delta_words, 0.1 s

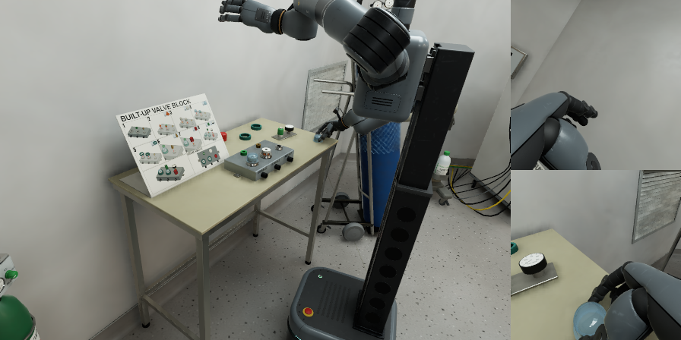R 361 624 1572, -62 78 -7, 0 9 100, 25, tips 16 15 124, 26 69 125, 6 44 73, -13 40 65. L -38 53 1099, -43 21 88, 88 33 35, 96, tips 17 13 122, 29 -106 123, 6 -107 125, -18 -107 121. Base. Camera 1493, 2 47 88, 100 -5 0

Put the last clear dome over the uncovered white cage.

R left 1 up 1 close 16t502515498i499486496m500500497r500500497 L right 0 B500500500
